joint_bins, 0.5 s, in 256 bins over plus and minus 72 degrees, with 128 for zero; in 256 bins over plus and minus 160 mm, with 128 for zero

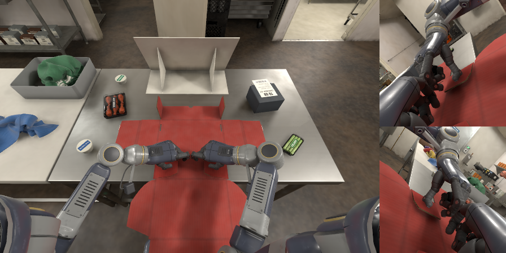R joints 80 -19 -60 110 47 -102 -86, 346 -45 22, 11 41 -91, 24 87 42, 28, tips 16 17 107, 16 77 108, 6 44 74, -10 40 66, -21 39 59. L joints 100 26 -116 109 77 -62 -65, 345 42 22, 11 -41 -91, -22 88 -43, 27, tips 16 -18 106, 16 -76 107, 6 -44 74, -10 -40 66, -21 -39 60. Torso joints 514. Base. Head 0 55. Camera 103 1 605, 57 0 -82, 0 -100 0

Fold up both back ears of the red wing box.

138 168 94 133 152 142 163 76 128 127 128 128 128 128 128 128 128 128 128 128 128 128 128 103 137 158 133 129 119 145 74 128 129 128 128 128 128 128 128 128 128 128 128 128 128 128 128 128 128 128 128 128
